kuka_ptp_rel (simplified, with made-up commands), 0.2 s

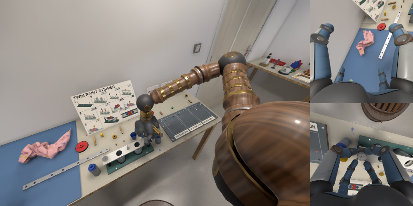R joints 53 97 -110 134 83 -71 23, 476 -193 115, -3 0 -100, 53 85 -1, 43, tips 0 -29 179, 29 0 179, -10 34 180, -29 0 179. L joints 105 53 -65 115 -81 79 -119, 556 536 310, 66 -53 -54, -56 -82 12, 195, tips 0 110 179, 110 0 179, 0 -110 179, -110 0 179. Torso joints 343. Base. Camera 108 -39 773, 64 -35 -68, -48 -88 0

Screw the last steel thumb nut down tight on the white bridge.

R: PTP_REL {A1 -0.39, A2 0.97, A3 -0.62, A4 0.28, A5 -0.11, A6 1.14, A7 -20.25}
R: GRIP(26.9)
R: SET_middle({middle_x -0.8, middle_y -1.6, middle_z -0.1})
L: PTP_REL {A1 0.12, A2 -0.10, A3 -0.05, A4 0.07, A5 -0.02, A6 0.02, A7 -0.07}
SET_torso({t1 0.9})
